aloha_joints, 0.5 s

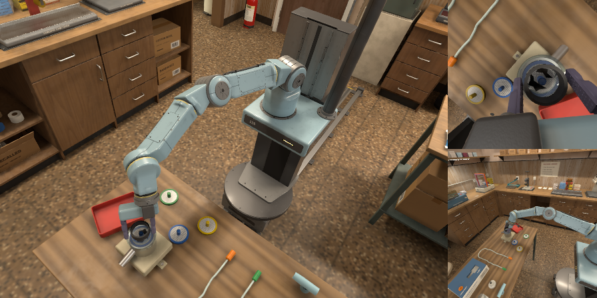R joints 14 75 34 40 -25 61 -75, 829 21 924, 30 40 -86, 81 -59 1, 64. Torso joints 581. Base. Camera 1064 380 1706, -58 -37 -72, -61 79 9
[0.252, 1.317, 0.601, 0.694, -0.436, 1.069, -1.317, 0.89, 0.581, 0.000, 0.000, 0.000]

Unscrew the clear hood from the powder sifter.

[0.054, 1.181, 0.167, 0.898, -0.184, 0.648, -0.453, 0.89, 0.581, 0.000, 0.000, 0.000]
